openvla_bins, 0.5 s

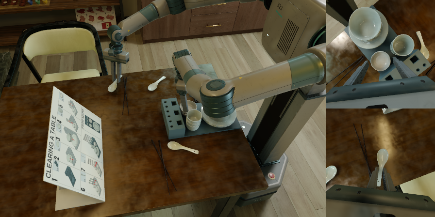R -256 -159 1416, -10 80 59, -96 -24 17, 16. L 126 -31 1259, 18 68 71, -35 72 -60, 92. Base. Camera 1039, 2 -64 -77

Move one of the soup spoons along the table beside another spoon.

195 132 124 129 96 89 0 124 117 43 132 116 130 183 128 128 128
